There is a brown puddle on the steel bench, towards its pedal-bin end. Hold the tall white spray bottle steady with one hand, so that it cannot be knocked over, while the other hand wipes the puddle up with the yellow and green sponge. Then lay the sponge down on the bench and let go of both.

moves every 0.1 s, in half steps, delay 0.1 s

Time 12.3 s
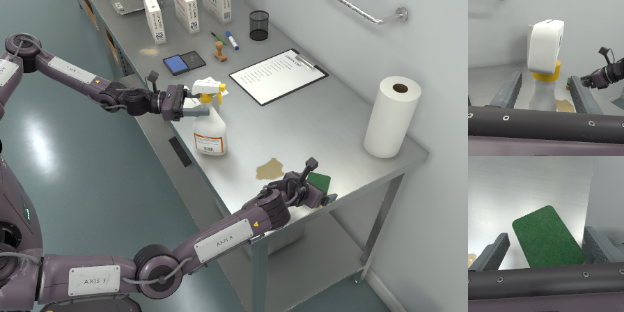C548 R551736431556562556571500429103e448695349 L476692476599500490490500401065e340665509

hold
R496498499
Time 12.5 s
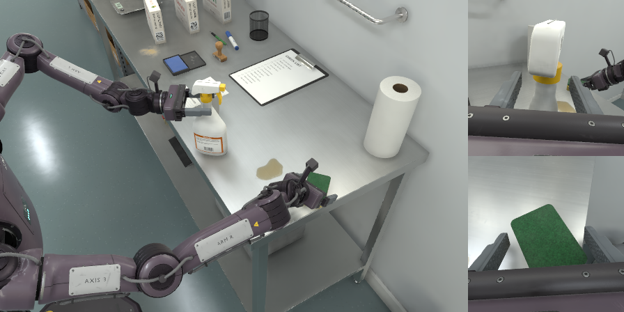C548 R551736431556562556571500429103e448695350 L477692476599500490490500401065e341665509

R496498497500500500460 L497498496500500500460
R496498497500500500460 L498498498500500500460
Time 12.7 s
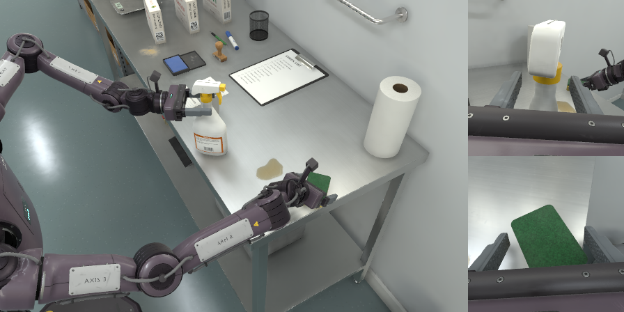C548 R551736431556562556571500429103e448695350 L477692476599500490490500401065e341665509

R496498497500500500460 L498498498500500500460
hold
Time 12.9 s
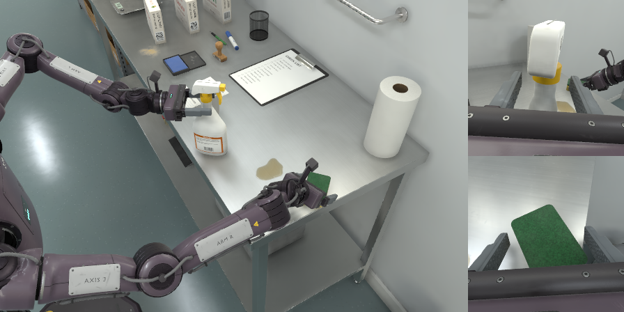C548 R551736431556562556571500429102e448695350 L477692476599500490490500401060e341665509

R496498499500500500460 L498498498500500500460
R496498499500500500490 L498498498500500500462
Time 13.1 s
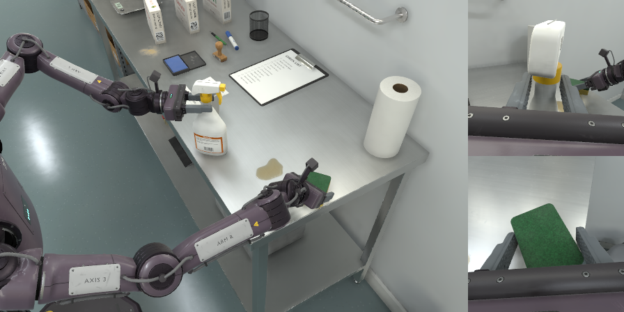C548 R551737431556562556571500429074e448695350 L477692476599500490490500401031e341665509

R496498497500500500490
R496498497500500500490
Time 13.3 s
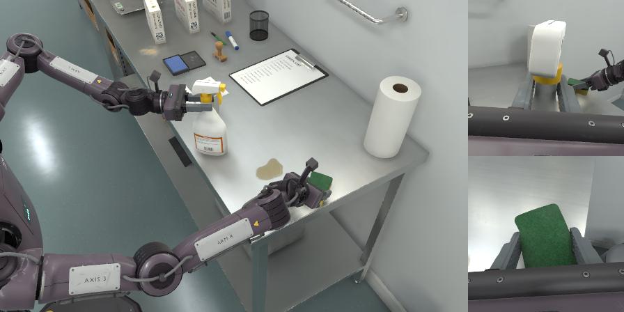C548 R551736431556562556571500429063e448695350 L477692476599500490490500401030e341665509

R496498497500500500490
hold
